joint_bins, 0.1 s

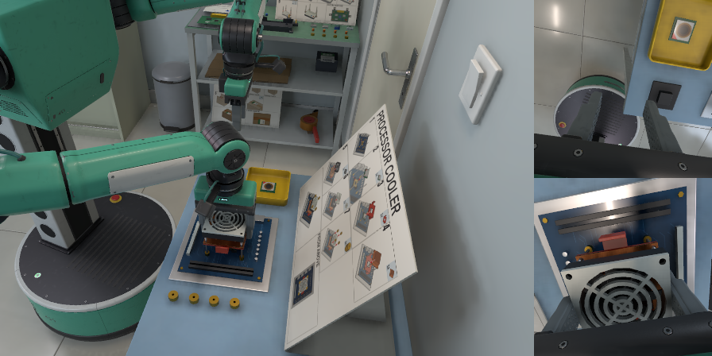R joints 93 37 -98 89 -88 84 -53, 652 -199 58, 0 -1 -100, -97 -26 0, 82. L joints 102 29 -96 103 100 -86 88, 552 73 139, 0 -1 -100, 26 -97 1, 48. Torso joints 511. Camera 909 -684 675, -26 71 -66, 93 37 4

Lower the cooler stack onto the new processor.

127 128 128 128 127 127 128 161 128 128 128 128 128 128 128 112 128
